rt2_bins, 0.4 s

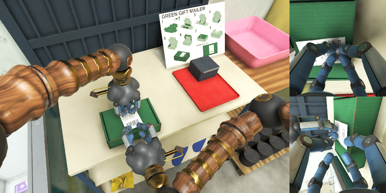R 636 26 936, 92 -18 -35, -10 74 -66, 35, tips 0 -27 179, 32 1 181, 1 27 180, -26 0 179. L 765 -1 909, 1 0 -100, 84 54 1, 15, tips 0 17 179, 18 0 179, 0 -17 179, -17 0 179. Base. Camera 362 152 1530, 53 -32 -78, -53 -85 0

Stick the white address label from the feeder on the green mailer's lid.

0 108 87 143 133 149 128 210 128 128 128 127 128 128 128 128 128 128 128 128 123 130 139 128 128 128 223 128 129 128 128 128 128 128 128 128 127 128 128 128 128 128
